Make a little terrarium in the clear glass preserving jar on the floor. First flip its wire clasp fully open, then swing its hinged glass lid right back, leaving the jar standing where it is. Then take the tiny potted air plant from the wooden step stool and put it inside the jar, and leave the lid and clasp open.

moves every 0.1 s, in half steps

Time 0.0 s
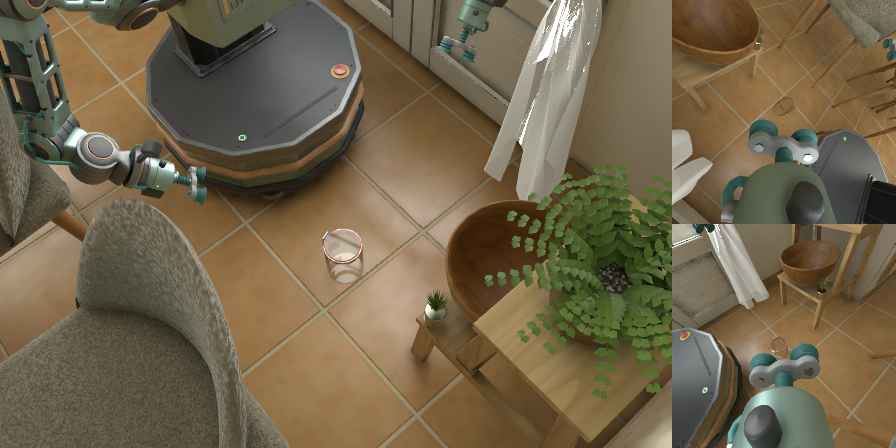C560 R425741410580560506514491401040e382640429 L545736478459570442409474532040e545638550

hold
R500504500 L500504500
R500512500e500512500 L500512500e500512500
R500526500e499526502 L500526500e499526502
R500538500e501538503 L500538500e499538502
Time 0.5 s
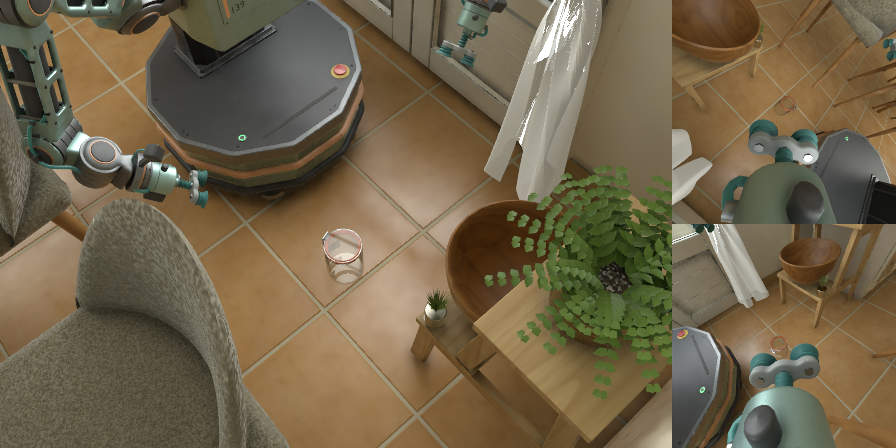C560 R425745410580560506514491401040e382643429 L545740478459570442409474532040e545641550

R500546500e501546498 L500546500e501544498
R500556500e500554491 L500556500e505550494
R500552500e499550493 L500554500e504548495
R500542500e500542500 L500542500e502542501
R500538500e499538502 L499536502e499540502
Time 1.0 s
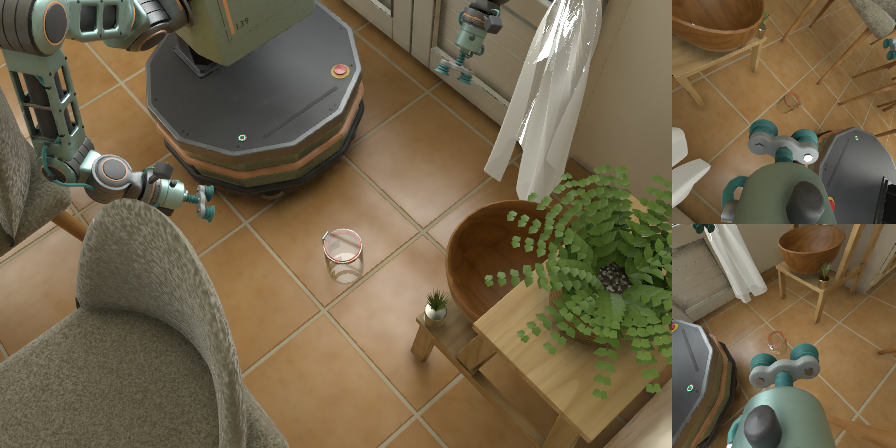C560 R425758410580560506514491401040e382655428 L545753478459570442409474532040e546653550

R500542500e500542500 L500540500e500542500
R500542500e501542503 L500542500e500542500
R500540500e501540503 L500540500e499542502
R500540500e499540502 L500540500e499542502
R500544500e500544500 L500544500e501544498
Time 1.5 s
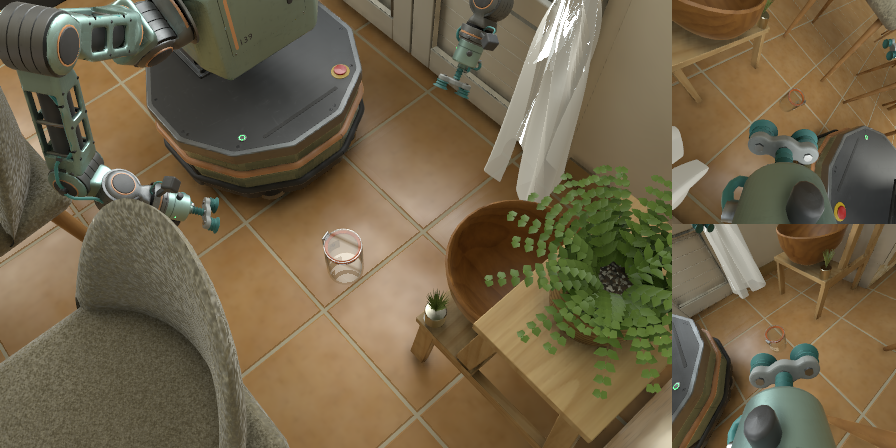C560 R425769410580560506514491401040e382666428 L545764478459570442409474532040e546664550

R500542500e500542500 L500542500e500542500
R500540500e500542500 L500542500e500542500
R500540500e499540502 L500542500e500542500
R500540500e501540503 L500540500e500542500
R499538502e500538504 L500536500e497540503
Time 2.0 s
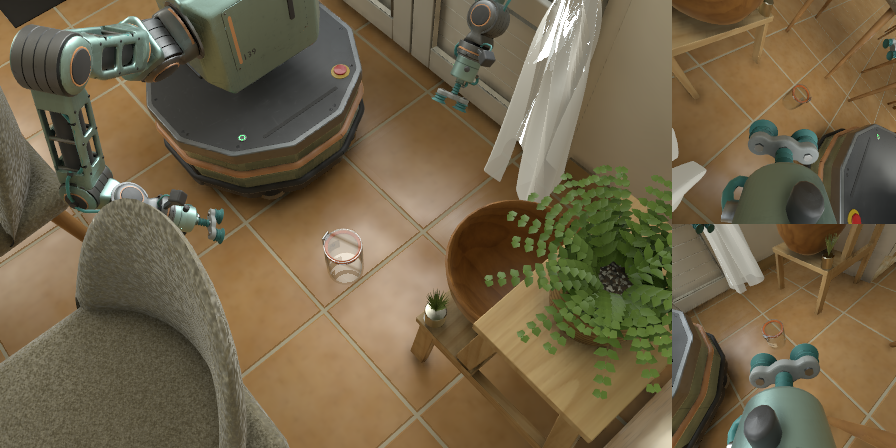C560 R425780410580560506514491401040e382677428 L545775478459570442409474532040e546675550

R499528502e502532510 L500528500e493534506
R500516500e501518507 L500516500e496520505
hold
hold
hold
hold
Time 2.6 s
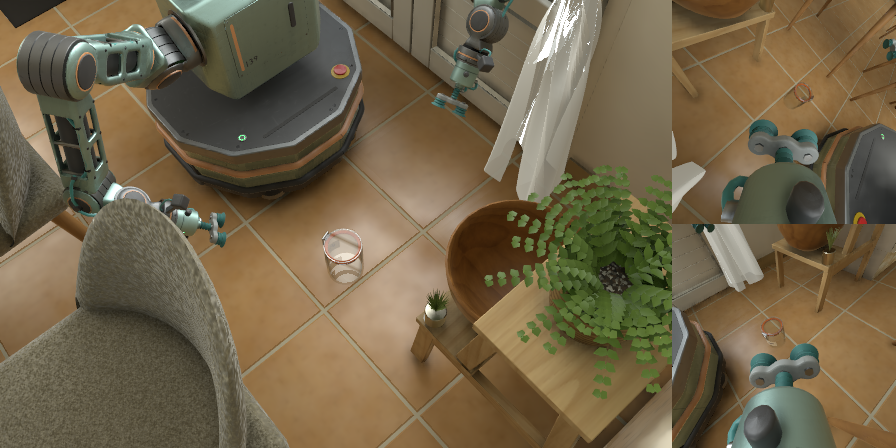C560 R425783410580560506514491401040e382682429 L545778478459570442409474532040e545680551

R500500500
R503506503499498502500 L492506494501500498500
R509514509496494505500 L476518480504500495500
R519530516490490508500 L454534461506498492500
R529544522484486515500 L433548440509498489500
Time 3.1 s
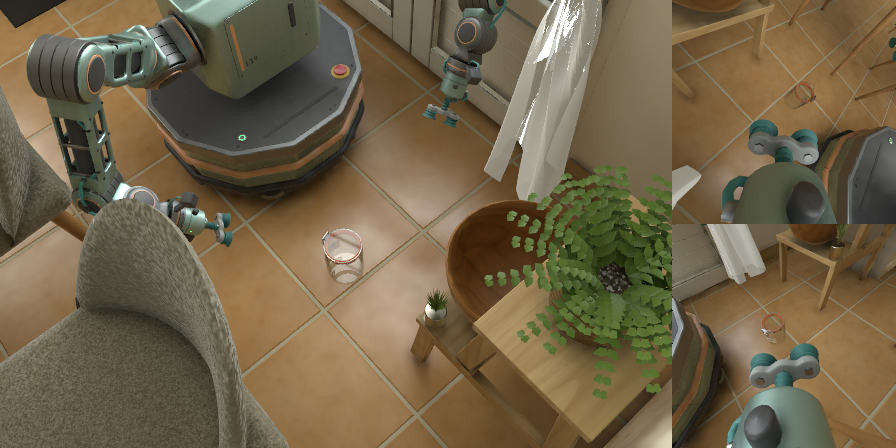C560 R428787412577564507519487403040e385682428 L538782472463574444408476530040e542680544

R538556528480482519500 L420558430511498485500
R543564535477480522500 L414564425511498485500
R547570537476478524500 L412564424511498485500e423524385
R546572539476476524500 L410564423512498484500e411530388
R546572539476476524500 L408564422512498484500e414536401
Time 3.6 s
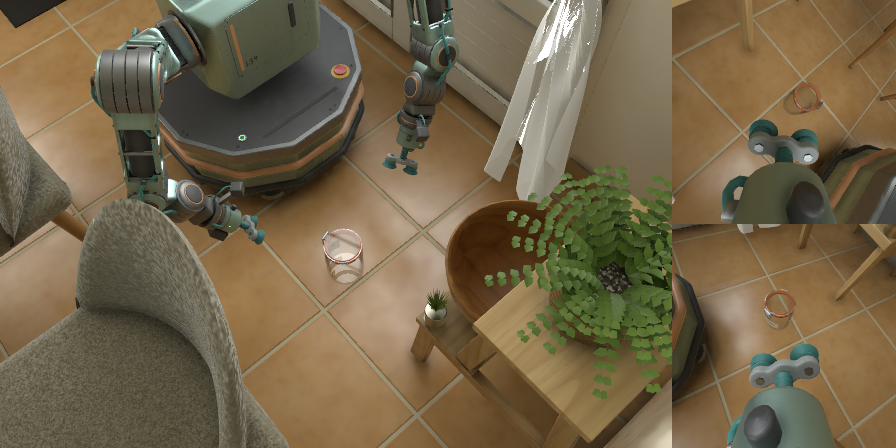C560 R440805421561579505542474413040e409688425 L516799452474584453405486527040e525685516

R548572540474476523500 L408566422512496484500e444550421
R548570540474476523500 L410564423512496484500e474562437
R546572539476476524500 L413562422512496484500e486574440
R546572539476476524500 L414562423511496485500e485586438
R546572539474476523500 L421564428511496485500e480596438
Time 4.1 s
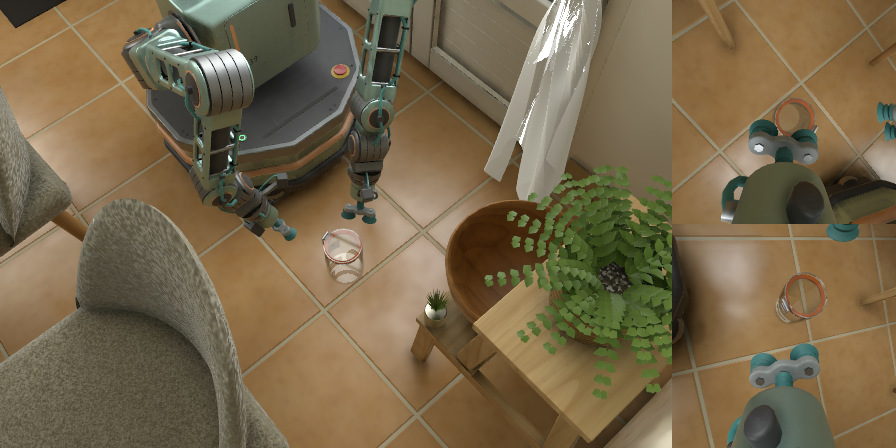C560 R452823431542591497566468432040e441700433 L494816432487592462403496524040e516703498

R542566537477478522500e602544569 L438570443508498488500e489606447
R540560534479482521500e570534554 L464578459505498494500e510612460
R530546525484486517500e542524537 L486576474e522604477
R521532516486490511500e529518527 L496564485e519584487
R511518509492494507500 L499542493e511552494
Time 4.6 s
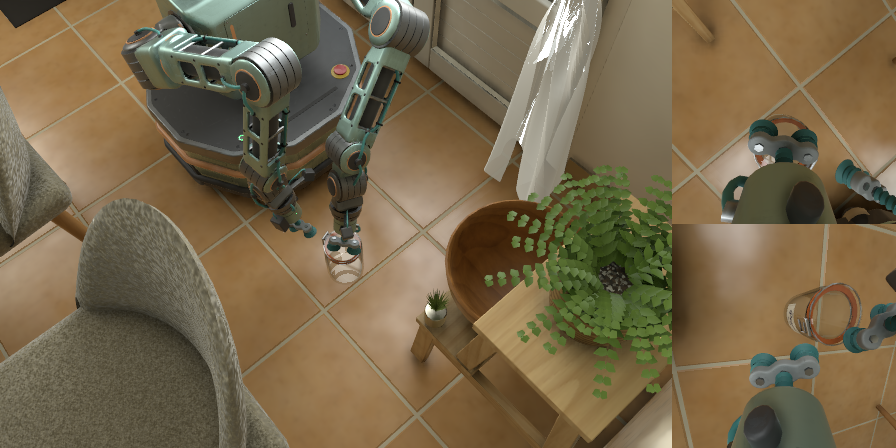C560 R460836438529595488579469447040e459708446 L486834424491594466403499523040e517729488

R506506505 L502520496e509524500
R502500501
hold
hold
L500504500
L500512496
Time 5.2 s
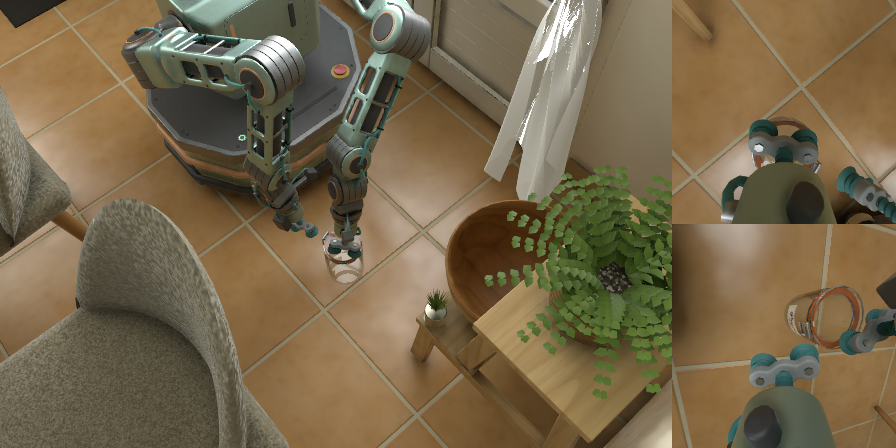C560 R461836438528595487580469448040e460709447 L487836423492593465403500523040e518732488

L500516496
L499516497
L500514500
L500514500
L502514501
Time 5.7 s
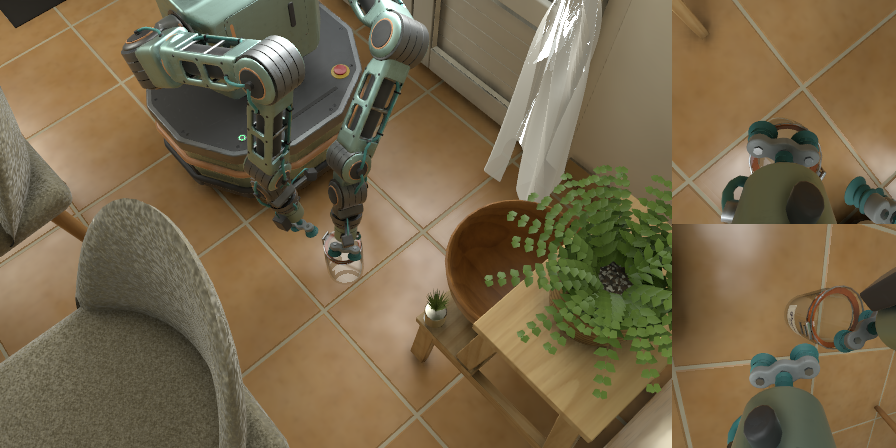C560 R461836438528595487580469448040e460709447 L486840423492593465403500523040e518736487

L502514501
L501514503
L501514503
L501514503
L501516503
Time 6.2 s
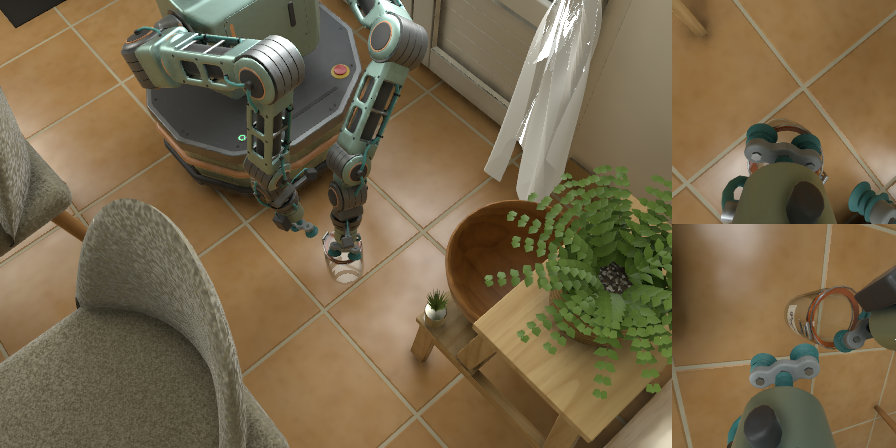C560 R461836438528595487580469448040e460709447 L486841422492593465403500523040e517737487

hold
L502516505
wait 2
R521508503e496504494 L502518505
R540518505e498508490 L502520505
R540528503e496520480
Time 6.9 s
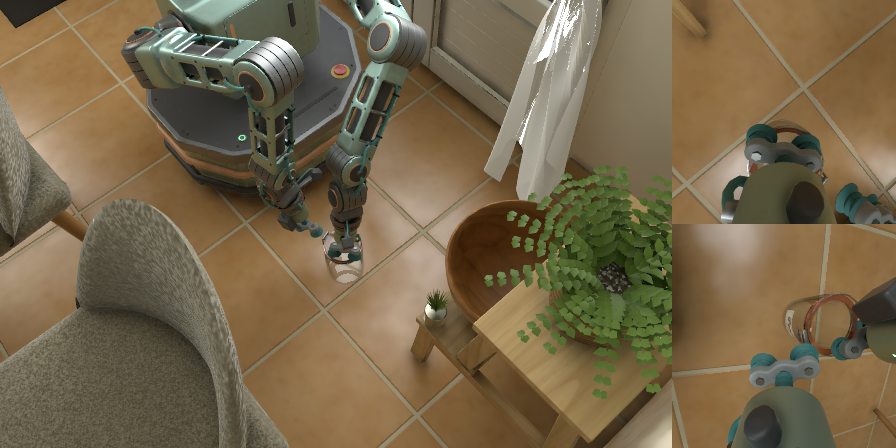C560 R463837438528595487580469448040e460710446 L486841422492593465403500523040e517738487

R528534502e492528470
R513536501e488532464
R504532500e484532462 L501522507
R500524500e488526473
R497518501e497518488
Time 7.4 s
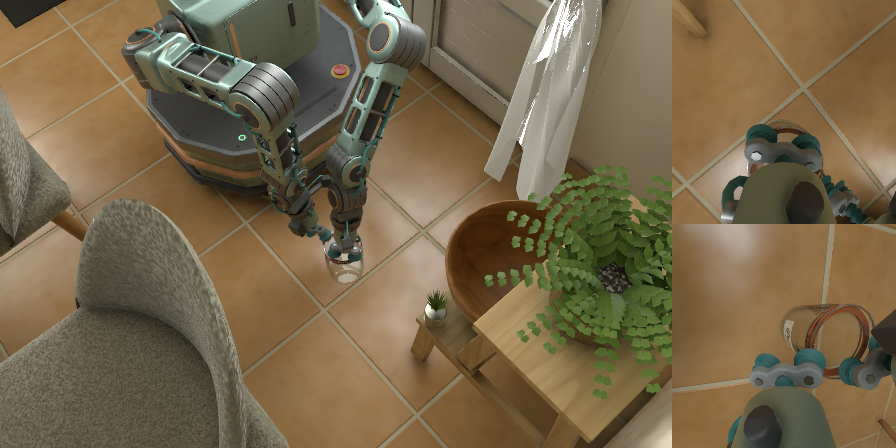C560 R468845439529595487579469448040e457717438 L486841422492593465403500523040e517738487

R493512506500500500500
R488510508
R483508512 L503522508
R483506512
R478504514
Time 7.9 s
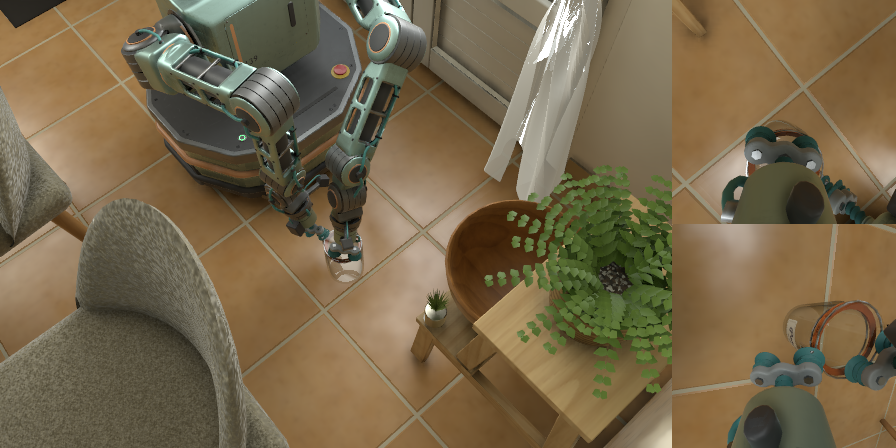C560 R467846440529595486579468448040e457718437 L486842422492594466403500523040e516738487

R473508516
R468516521
R478520514
R490524508
R494532504
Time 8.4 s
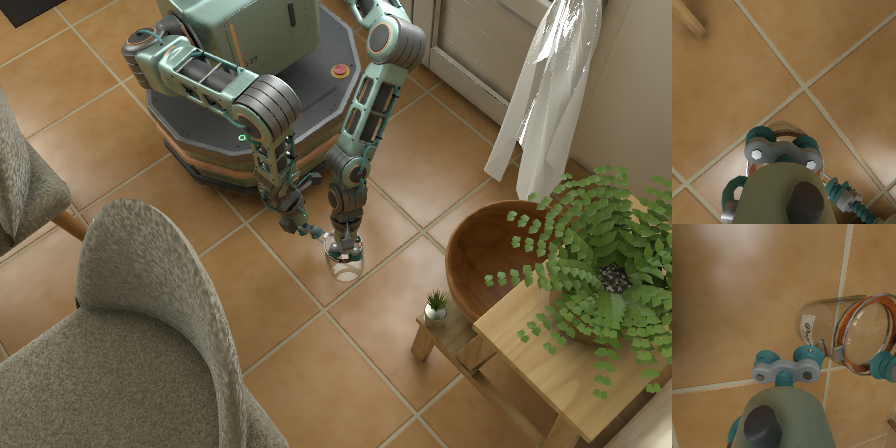C560 R462850443529595487580469448040e458723436 L486842422492594466403500523040e516738487

R496536500 L501520507
R495534497 L501522507
R494524499
R493514501
R493496501 L502522505
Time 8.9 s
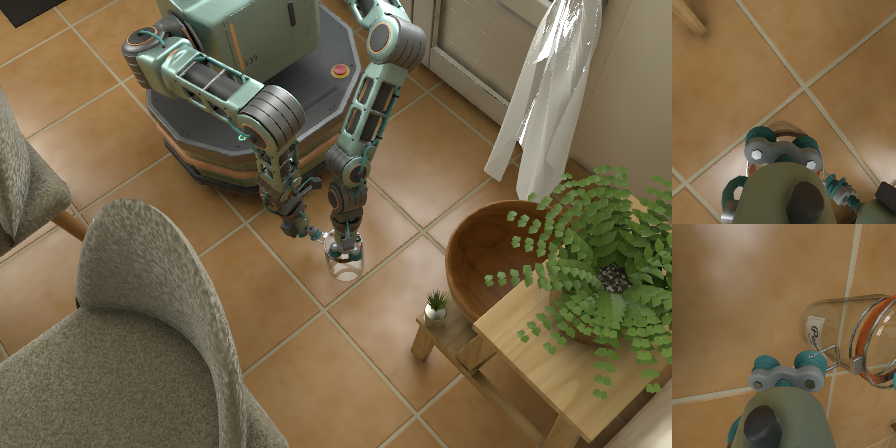C560 R462855443530594485580467449040e459728436 L486842422492594466402500522040e517738487

R493478501
R496468500
R498468499
R500480500
hold
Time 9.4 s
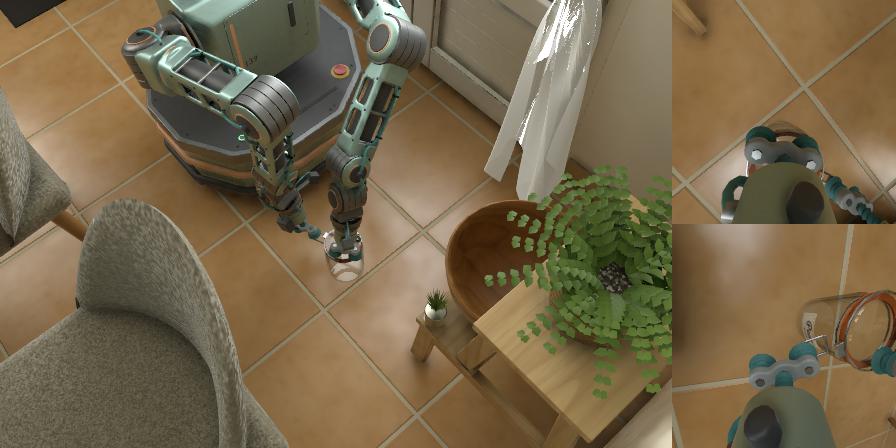C560 R461848443529595487579469448040e457721436 L486842422492594466402500522040e517738487

L500522504
hold
hold
hold
L502522505
R500504500
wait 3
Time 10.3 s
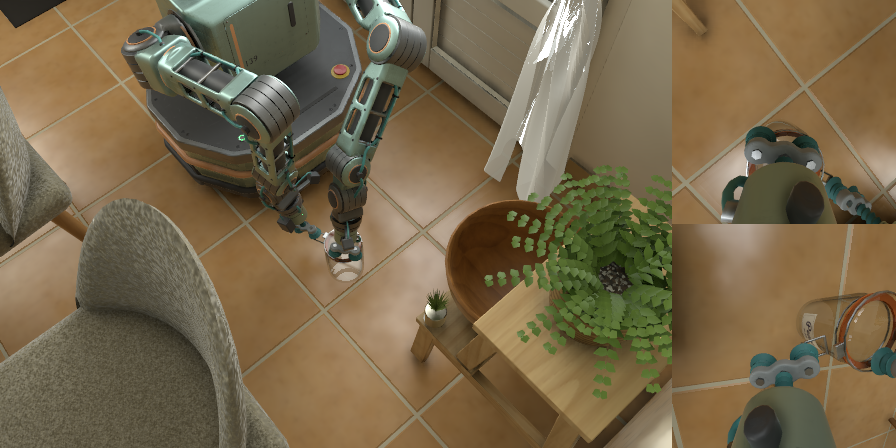C560 R461848443529595487579469448040e457721436 L486842422492594466402500522040e517738487

R509496495500496500500 L503502508
R519492491500494500500 L507480514
R522490490 L515458525
R520492490500498500500 L526446539496498498500
R512490492 L537452559497496497500
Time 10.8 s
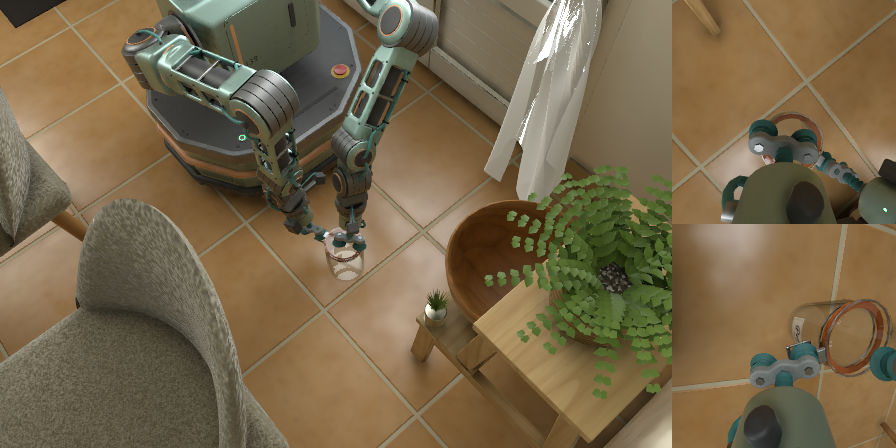C560 R465847441529595488581469450040e457719437 L489835427493593465402500522040e522730490

R504484495 L547464575498494495500
R501478498 L554470584498494495500
R501476498 L555470587499492493500
R503474499e497472512 L552466588501492494500
R506470496e496468514 L550464587501492494500
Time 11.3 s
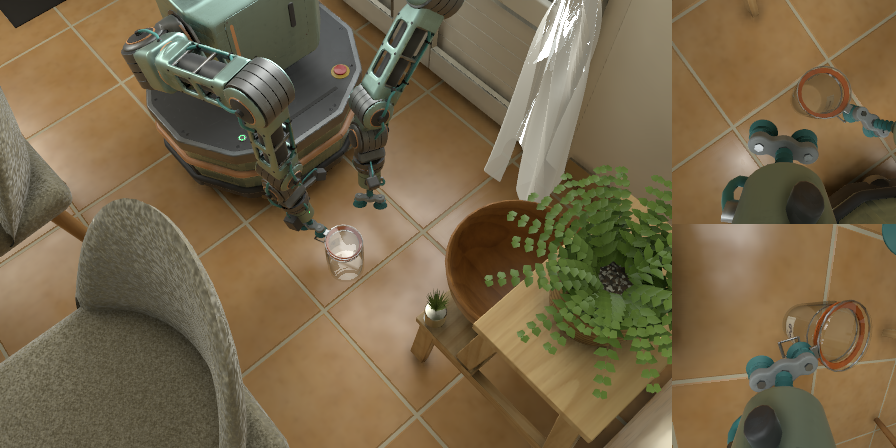C560 R466841441529595488581469450040e455713438 L502826449500593463401506516040e535717501

R511464494e494462517 L548460586499490493500
R518460491 L545458585500490491500e521442549
R525456485 L544456586500490491500
R531456481 L542458581500490491500
R538460476 L533468566501492494500
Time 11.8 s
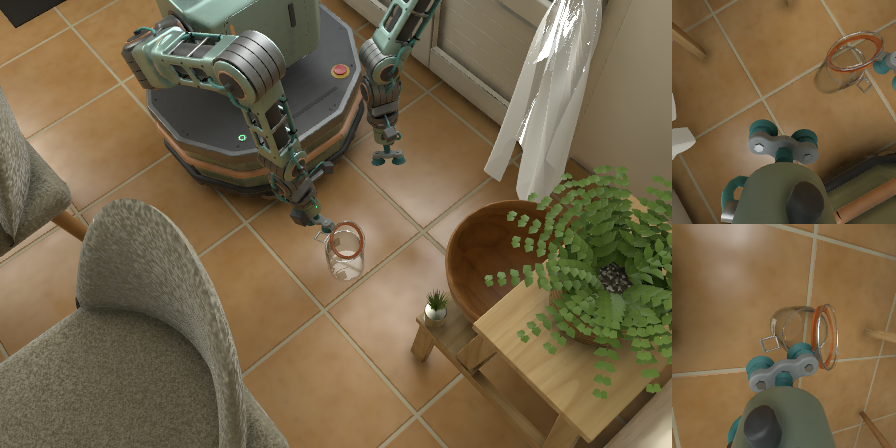C560 R472829437529595488581469450040e453702443 L514814473510592462401513506040e542702515

R541468473 L525478547500494496500
R546478473 L513488524
R548486472
R547494471
R543500474
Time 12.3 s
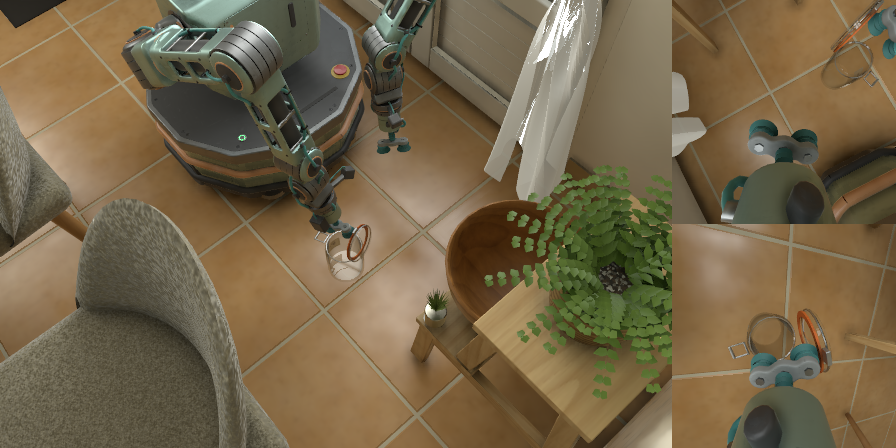C560 R484825430529595488581469450040e452699445 L516811477512592462401514504040e544699520

R537504477
R533506482
R530508483
R527510484
R525514485
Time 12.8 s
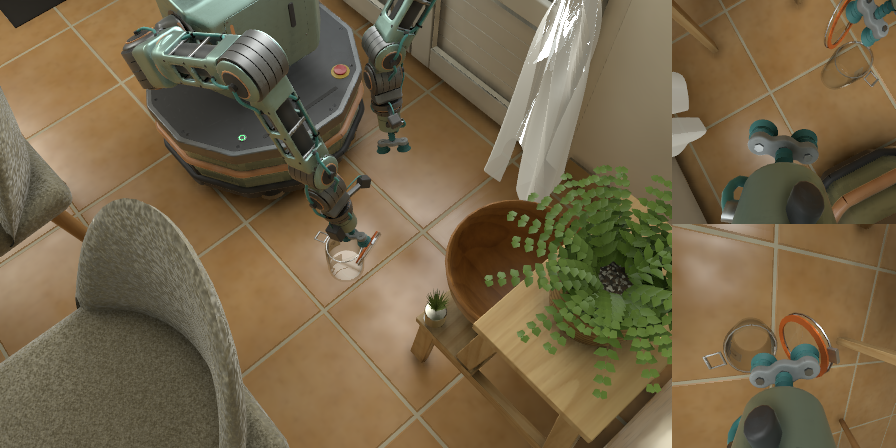C560 R492827425529595488581469450040e454703444 L516811477512592462401514504040e544699520

R524510487
R518494491
R510470493500498500500
R503436495
R501410489
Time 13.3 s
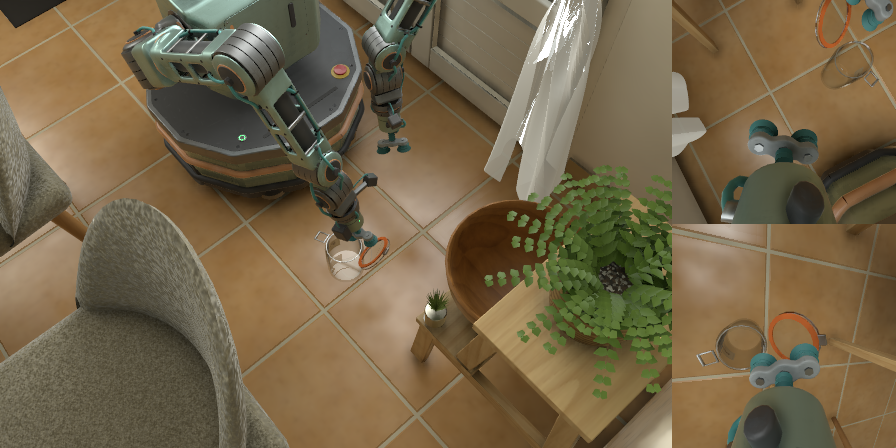C560 R495819423529595488581469451040e453700445 L516811477512592462401514504040e544699520

R507406466499502502500e468440521
R517418440500502504500
R528432420501502507500
R532438411501502507500
R530440410499502506500
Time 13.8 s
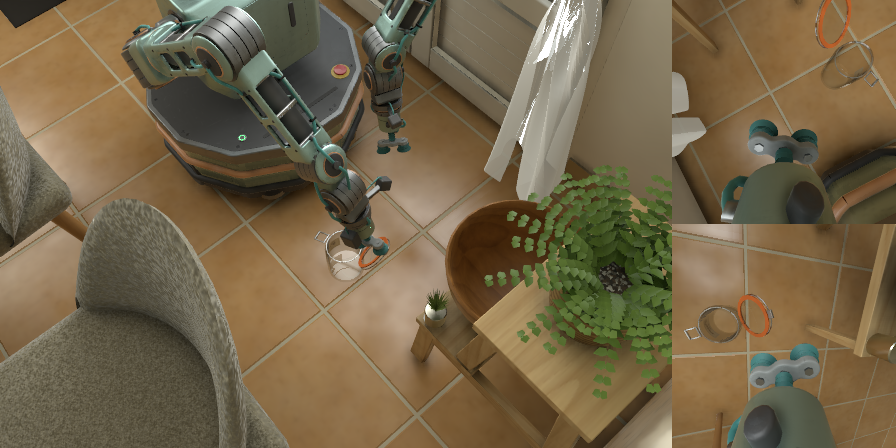C560 R501799405524596488582473449040e446691446 L516811477512592462401514504040e544699520

R530442410499502506500
R530442410499502506500
R531442409499502506500
R534444412499502506500
R540450417497502505500
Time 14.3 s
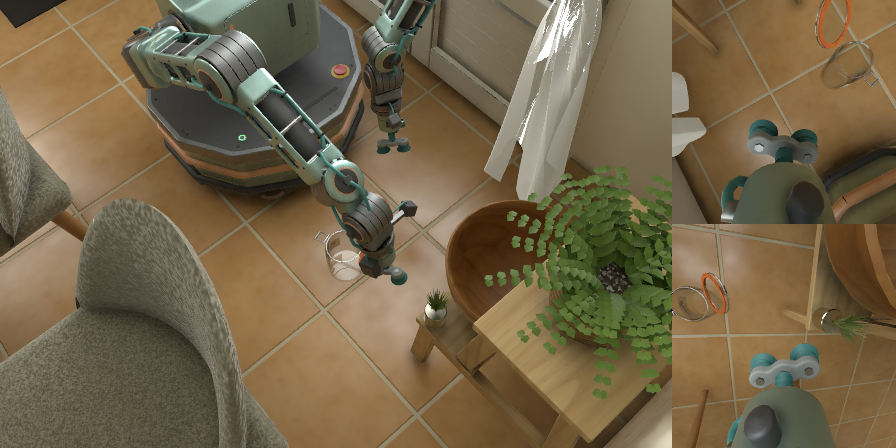C560 R509784382518598488582478447040e446698439 L516811477512592462401514504040e544699520

R560468437498502504500
R575488462498502504500
R572502483
R559504492499500502500
R534502498
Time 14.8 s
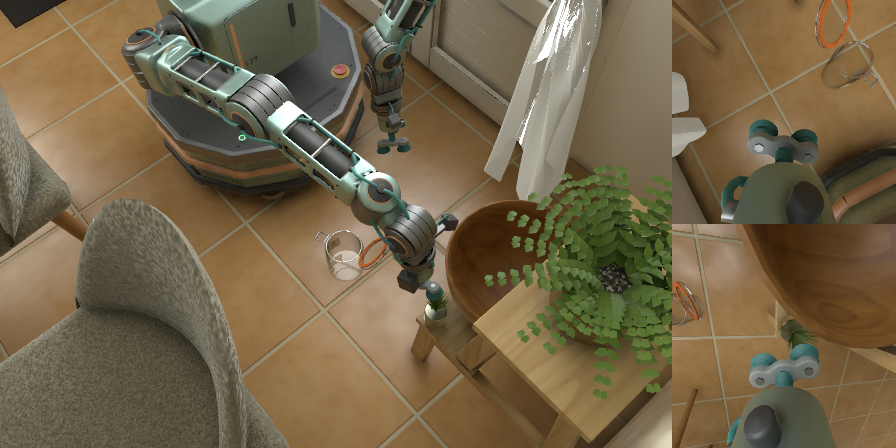C560 R525782375515598488582481447040e455719435 L516811477512592462401514504040e544699520

hold
hold
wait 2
R500500500
hold
R500498500
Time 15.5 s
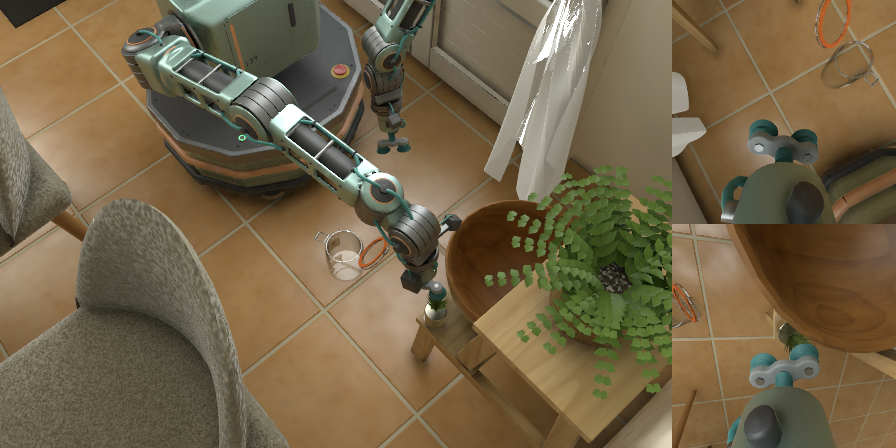C560 R525782374515598487582480447040e456722435 L516811477512592462401514504040e544699520

hold
hold
hold
R504516495500500500460
R507530490501500503500
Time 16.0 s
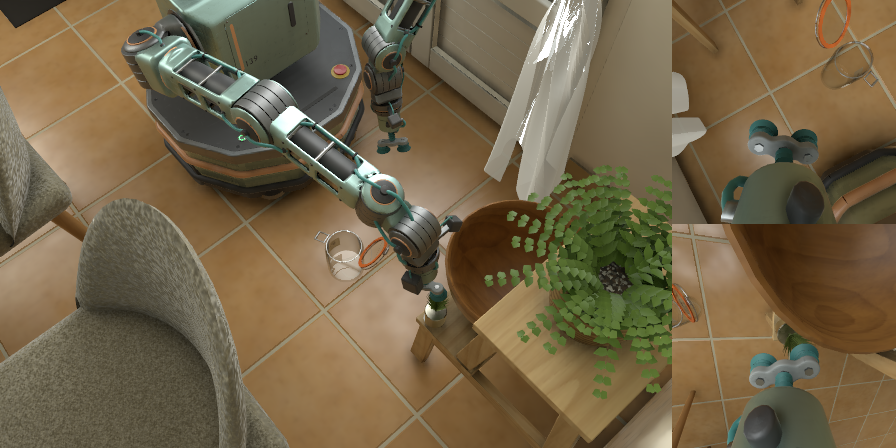C560 R526784374515598487582481447040e457723435 L516811477512592462401514504040e544699520

R506534492
R504528495
R503524499
R500524500
R496514505503500503500
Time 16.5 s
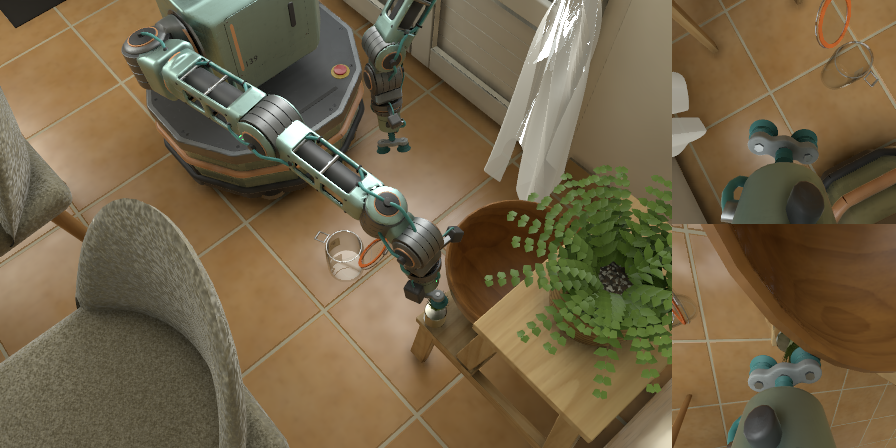C560 R527790373514598488583482447000e458732434 L516811477512592462401514504040e544699520

R490510507506500505500
R492504507505500504500
R496498505
R499498502
R499498502
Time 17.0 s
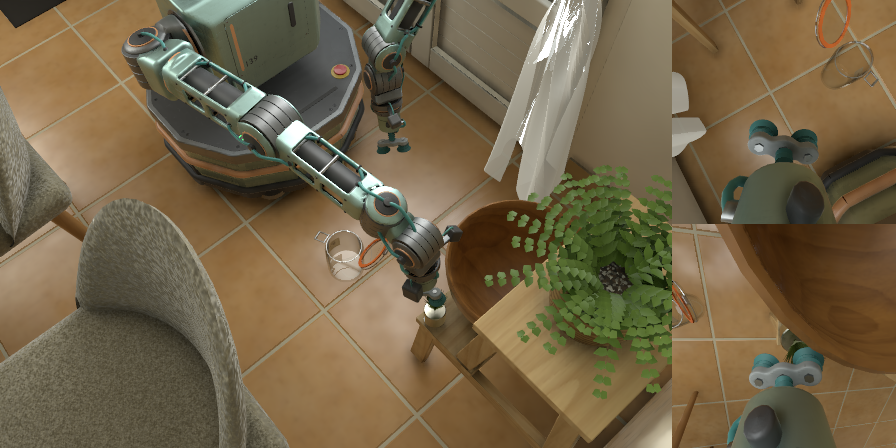C560 R525790374511599490583485446000e458732434 L516811477512592462401514504040e544699520

R499496502
R499494502
R497494501
R498492499
R500492500
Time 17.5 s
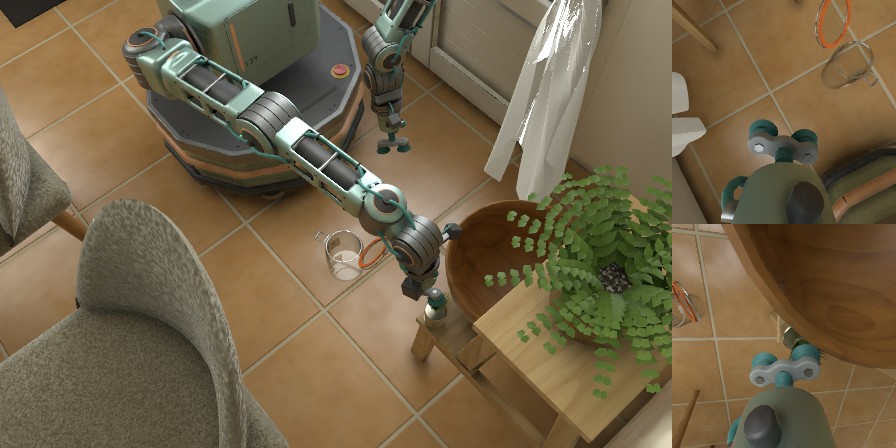C560 R525789374511599490583485446000e458730434 L516811477512592462401514504040e544699520

R500494500
R499492502
R499492502
R499492502
R500494500
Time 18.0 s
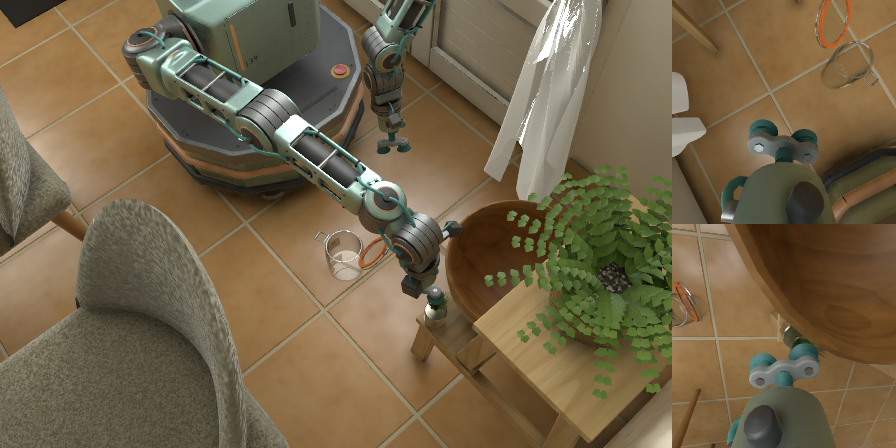C560 R525787375511599490583485446000e458728434 L516811477512592462401514504040e544699520

R500494500
hold
hold
hold
R500502500
R501504498503506503500
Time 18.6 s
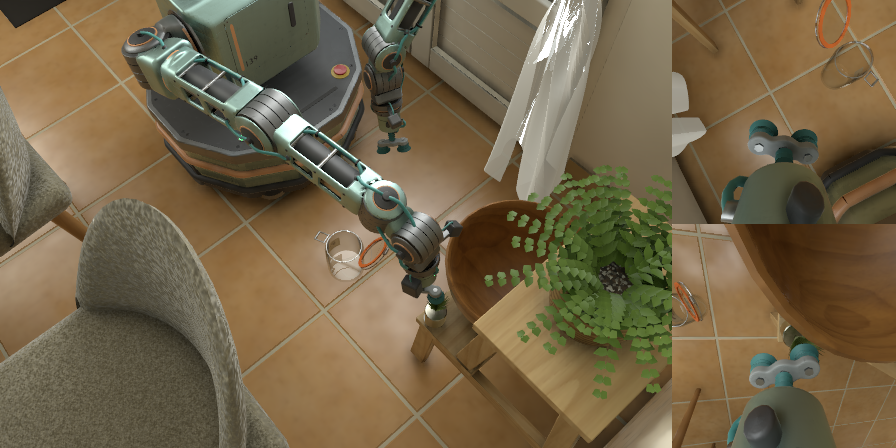C560 R525786375511599490583485446000e457728434 L516811477512592462401514504040e544699520

R503508499505512504500
R503512499
R500508500
R500508500
R500508500
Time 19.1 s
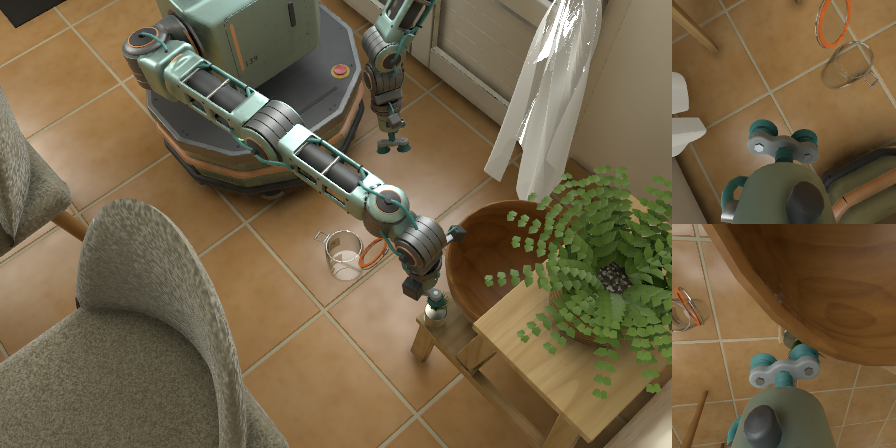C560 R525789374509599492580488442000e459736434 L516811477512592462401514504040e544699520

R500510500
R500500500
hold
hold
hold
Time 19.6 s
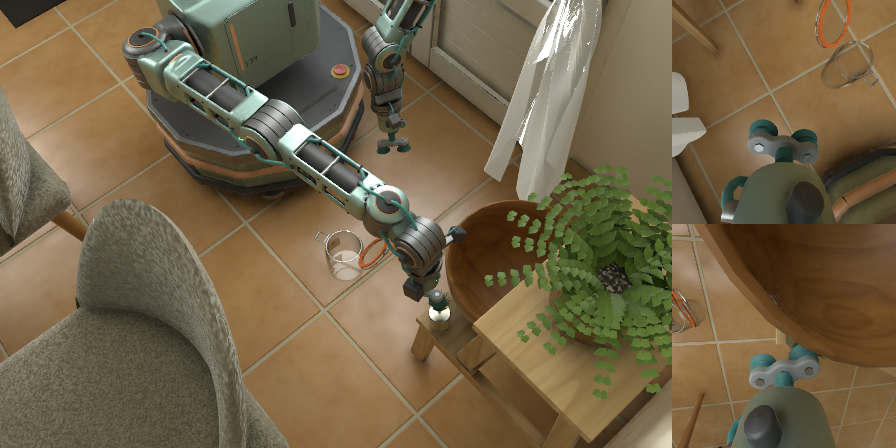C560 R526789374511599490580485442000e459735434 L516811477512592462401514504040e544699520

hold
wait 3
Re507522503
R493494506
R486480507
R475464506504498506500
